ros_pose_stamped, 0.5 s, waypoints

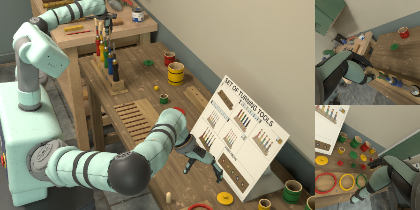R 463 -322 265, 0 0 -100, 78 -63 0, 81, tips 13 -10 103, 18 89 104, 3 90 105. L 494 670 287, 0 0 -100, -53 -85 0, 10, tips 12 -28 104, 21 -53 105, 5 -49 105. Base. Camera -7 -1075 1146, 32 75 -58, 92 -40 0
right_pose: {position: {x: 0.4631, y: -0.3222, z: 0.2652}, orientation: {x: -0.903, y: -0.430, z: 0.000, w: 0.001}}
right_gripper: {position: 0.0806}
right_thumb: {thumb_x: 0.0126, thumb_y: -0.0104, thumb_z: 0.1033}
right_index: {index_x: 0.0178, index_y: 0.0890, index_z: 0.1043}
right_middle: {middle_x: 0.0034, middle_y: 0.0896, middle_z: 0.1053}
left_pose: {position: {x: 0.4938, y: 0.6705, z: 0.2870}, orientation: {x: -0.961, y: 0.278, z: 0.000, w: 0.000}}
left_gripper: {position: 0.0098}
left_thumb: {thumb_x: 0.0125, thumb_y: -0.0284, thumb_z: 0.1043}
left_index: {index_x: 0.0209, index_y: -0.0526, index_z: 0.1051}
left_middle: {middle_x: 0.0048, middle_y: -0.0489, middle_z: 0.1051}
base: {forward: 0.0000, left: 0.0000, turn_left: 0.000}

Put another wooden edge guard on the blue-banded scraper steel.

right_pose: {position: {x: 0.4632, y: -0.3221, z: 0.2651}, orientation: {x: -0.903, y: -0.430, z: 0.000, w: 0.002}}
right_thumb: {thumb_x: 0.0126, thumb_y: -0.0103, thumb_z: 0.1033}
left_pose: {position: {x: 0.4936, y: 0.6698, z: 0.2732}, orientation: {x: -0.961, y: 0.278, z: 0.000, w: 0.000}}
left_gripper: {position: 0.0000}
left_thumb: {thumb_x: 0.0145, thumb_y: -0.0374, thumb_z: 0.1013}
left_index: {index_x: 0.0189, index_y: -0.0456, index_z: 0.1031}
left_middle: {middle_x: 0.0054, middle_y: -0.0453, middle_z: 0.1033}
